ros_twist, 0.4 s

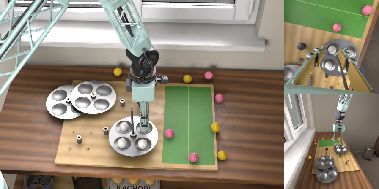R 458 -534 111, 0 0 -100, -100 -9 0, 54. Base. Camera -663 -647 1509, 66 7 -75, 8 -100 -2

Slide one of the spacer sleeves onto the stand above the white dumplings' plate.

twist: {linear: {x: 0.092, y: 0.065, z: 0.054}, angular: {x: 0.01, y: 0.00, z: -0.28}}
gripper: {position: 0.054}
cmd_vel: {linear: {x: 0.000, y: 0.000}, angular: {z: 0.000}}
